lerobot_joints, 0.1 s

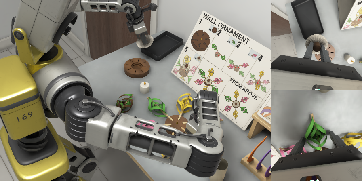R joints 81 51 -102 97 -99 72 -48, 448 -252 23, 0 0 -100, -99 -11 0, 84. L joints 72 49 -71 98 -117 84 27, 536 250 132, 34 4 -94, -30 -94 -15, 25. Torso joints 383. Base. Camera -127 -742 974, 38 61 -70, 85 -53 0
{"right_j1.pos": 81.1, "right_j2.pos": 51.1, "right_j3.pos": -101.7, "right_j4.pos": 97.3, "right_j5.pos": -98.6, "right_j6.pos": 72.4, "right_j7.pos": -48.3, "right_grip.pos": 76, "left_j1.pos": 72.3, "left_j2.pos": 49.1, "left_j3.pos": -71.5, "left_j4.pos": 97.5, "left_j5.pos": -116.7, "left_j6.pos": 83.8, "left_j7.pos": 27.0, "left_grip.pos": 22, "t1.pos": 383.4, "forward.pos": 0.0, "left.pos": 0.0, "turn_left.pos": 0.0}

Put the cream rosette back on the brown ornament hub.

{"right_j1.pos": 82.7, "right_j2.pos": 52.0, "right_j3.pos": -100.8, "right_j4.pos": 98.7, "right_j5.pos": -97.6, "right_j6.pos": 74.3, "right_j7.pos": -48.3, "right_grip.pos": 76, "left_j1.pos": 71.8, "left_j2.pos": 44.7, "left_j3.pos": -71.5, "left_j4.pos": 100.5, "left_j5.pos": -117.5, "left_j6.pos": 85.3, "left_j7.pos": 33.4, "left_grip.pos": 0, "t1.pos": 383.5, "forward.pos": 0.0, "left.pos": 0.0, "turn_left.pos": 0.0}
